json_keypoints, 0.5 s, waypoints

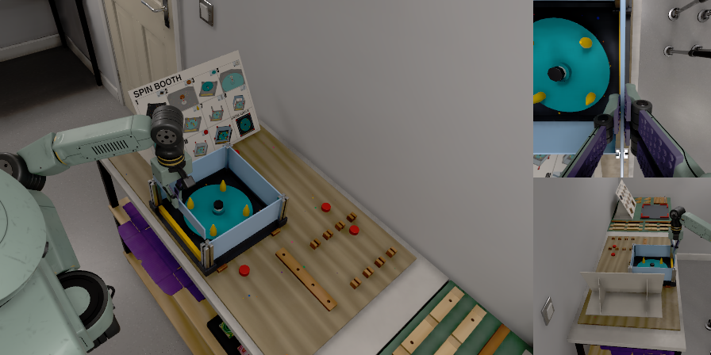R 547 166 187, 0 0 -100, -100 0 0, 3. Base. Camera 240 -448 1023, 49 47 -74, 76 -64 9
{"arm": {"points": [546.8, 165.4, 307.4, 558.1, 165.7, 187.4, 535.0, 165.6, 187.4]}, "base": [0.0, 0.0, 0.000]}

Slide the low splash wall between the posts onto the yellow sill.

{"arm": {"points": [545.8, 166.3, 291.9, 555.6, 166.5, 171.8, 535.6, 166.5, 171.9]}}
